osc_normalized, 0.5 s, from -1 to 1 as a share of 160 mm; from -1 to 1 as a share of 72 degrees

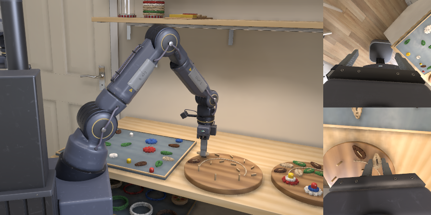R 179 -621 50, -1 0 -100, 88 -47 -1, 26. L 431 111 291, 0 0 -100, 0 -100 0, 110. Base. Camera -940 -178 582, 93 -22 -28, -23 -97 2

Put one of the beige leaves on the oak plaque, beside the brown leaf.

[0.000, -0.012, -0.052, 0.000, 0.000, 0.000, 0.63, 0.000, 0.000, 0.000, 0.000, 0.000, 0.000, -1.00, 0.000, 0.000, 0.000]
